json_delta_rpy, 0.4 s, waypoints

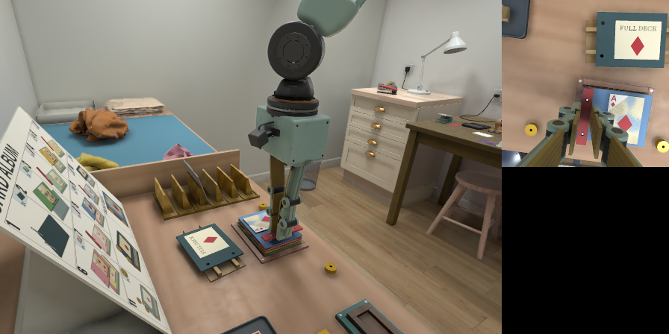R 619 -579 867, 1 0 -100, 0 -100 0, 16. Base. Camera 927 -168 1218, -45 -80 -40, -88 48 3

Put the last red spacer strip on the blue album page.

{"arm": {"position": {"x": 0.0, "y": 0.1, "z": -13.1}, "rotation": {"roll": -0.1, "pitch": -0.1, "yaw": 0.0}, "grip": 0.08}}
